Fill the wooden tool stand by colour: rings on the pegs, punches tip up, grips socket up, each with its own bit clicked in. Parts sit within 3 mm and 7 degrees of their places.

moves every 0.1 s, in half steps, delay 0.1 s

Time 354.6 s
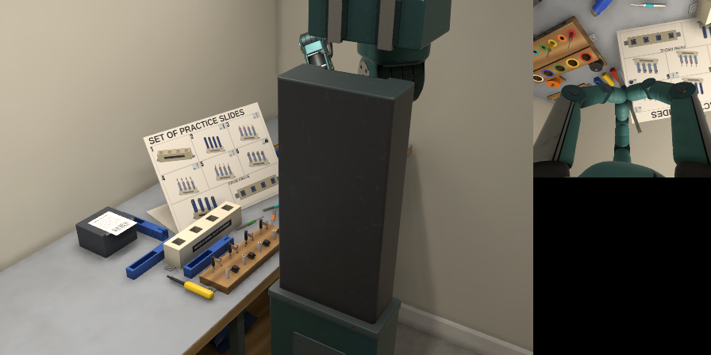C527 R524660660467591525406469490002t500497639i512507638m489506638e539634587

Ri486496490m515496489 B533500498
Ri486496490m515496489 B544500497
Ri486496490m515496489 B553500496
Ri486496490m515496489 B560500495
Ri486496490m515496489 B565500495
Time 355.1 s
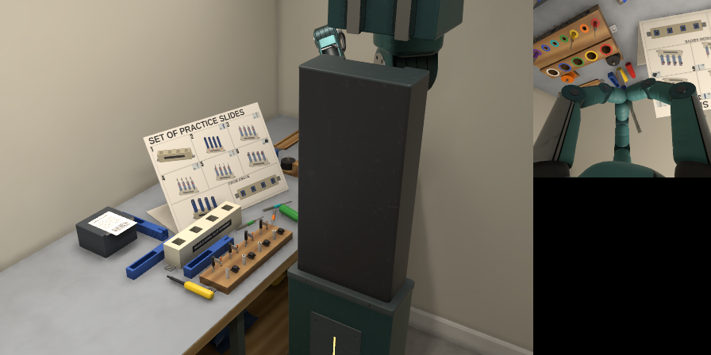C527 R537661677467591525405469491002t500497639i512507638m489506638e549634601

Ri486496490m515496489 B569500495
Ri486496490m515496489 B571500495
Ri486496490m515496489 B571499495
Ri486496490m515496489 B568499495
Ri486496490m515496489 B564500496
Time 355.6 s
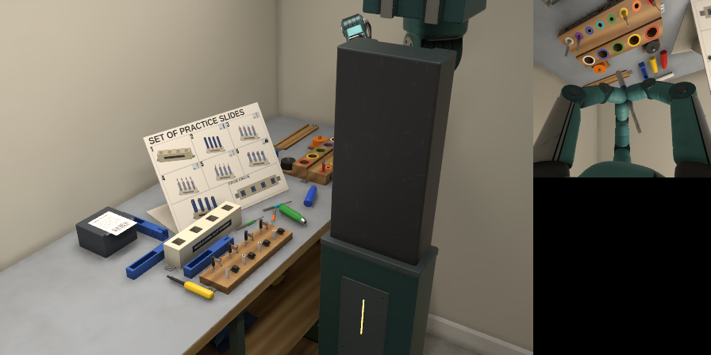C527 R561661707468591526405469492002t500497639i512507638m489506638e571634630

Ri486496490m515496489 B558500498
Ri486496490m515496489 B551500497
Ri486496490m515496489 B542500497
Ri486496490m515496489 B531500498
Ri486496490m515496489 B520500498
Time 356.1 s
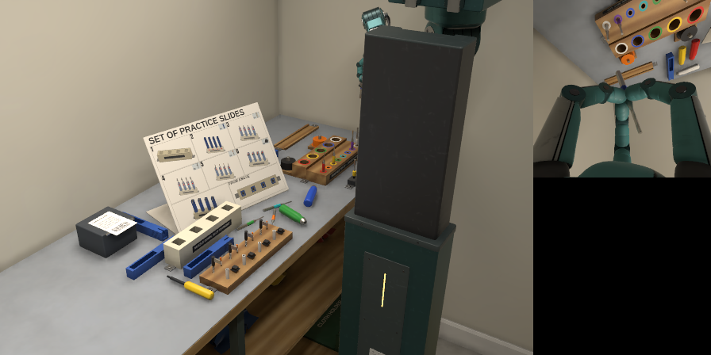C527 R578661729468591526405468493002t500497639i512507638m489506638e588634653

Ri486496490m515496489 B509500500
Ri486496490m515496489 B502500507
Ri486496490m515496489 B499500521
R495498496i486496490m515496489 B499500537
Ri486496490m515496489 B500500551
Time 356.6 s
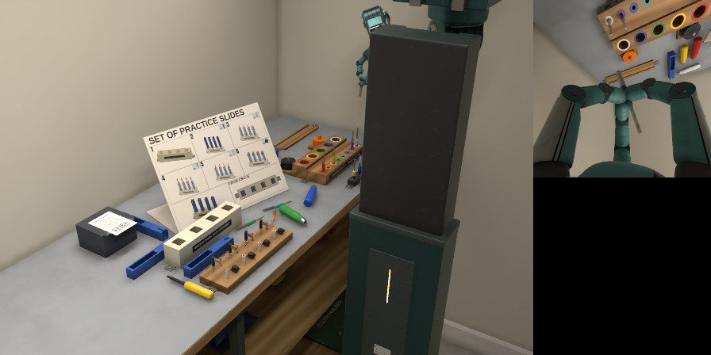C527 R577660731467591525405469492002t500497639i512507638m489506638e590634658

R497502503i486496490m515496489 B500500561
Ri486496490m515496489 B500500570
Ri486496490m515496489 B500500576
Ri486496490m515496489 B500500578
Ri486496490m515496489 B500500577
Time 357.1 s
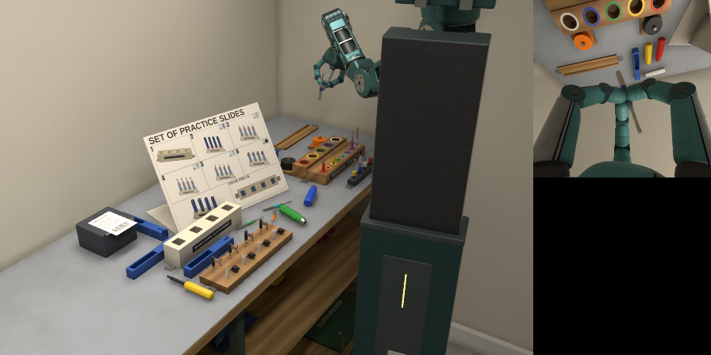C527 R537661722462591516410469468002t500497639i512507638m489506638e571634655

Ri486496490m515496489 B500500572
Ri486496490m515496489 B500500566
Ri486496490m515496489 B500500555
Ri486496490m515496489 B500500544
Ri486496490m515496489 B500500529
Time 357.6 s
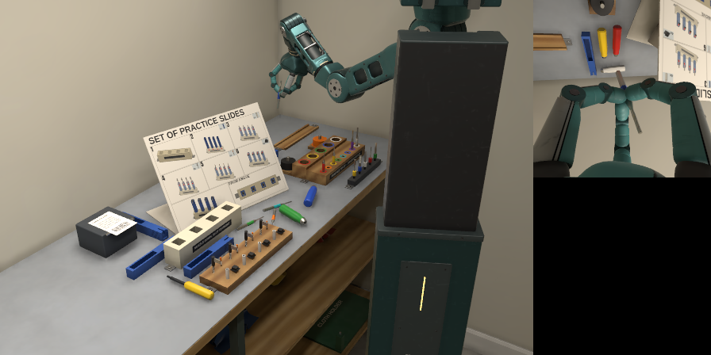C527 R504661705460591507420469448002t500497639i512507638m489506638e551634647

R504500501i486496490m515496489 B500500514
Ri486496490m515496489
R505500504i486496490m515496489
Ri486496490m515496489
Ri486496490m515496489
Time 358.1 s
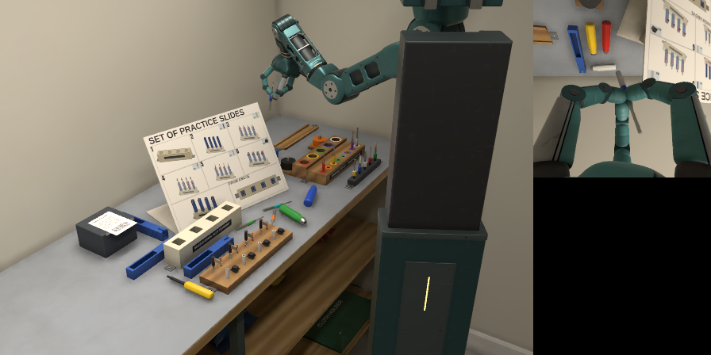C527 R499661702459591506422469445002t500497639i512507638m489506638e547634645

Ri486496490m515496489
Ri486496490m515496489
Ri486496490m515496489
Ri486496490m515496489
Ri486496490m515496489
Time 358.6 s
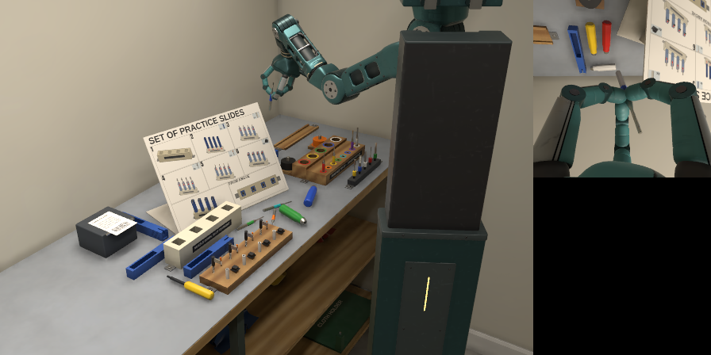C527 R499661702459591506422469445002t500497639i512507638m489506638e547634645

Ri486496490m515496489
R509502507500502500500i486496490m515496489
R530508525497508497500i486496490m515496489
R559520543495514495500i486496490m515496489
R586534557493518494500i486496490m515496489
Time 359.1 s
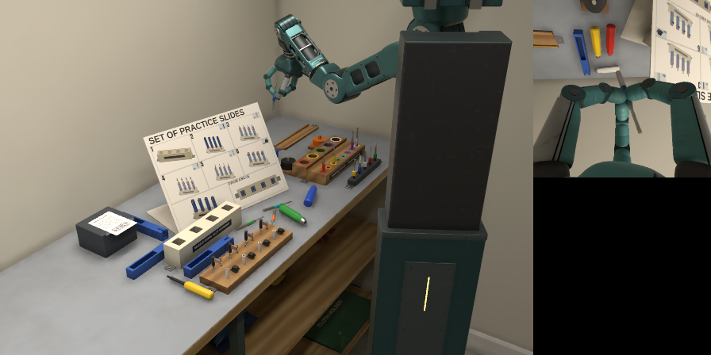C527 R502661704460591506421469447002t500497639i512507638m489506638e548633646

R604550560492520492500i486496490m515496489
R610560553490520491500i486496490m515496489
R610566543490518491500i486496490m515496489
R609568534490518491500i486496490m515496489
R608572528490518493500i486496490m515496489
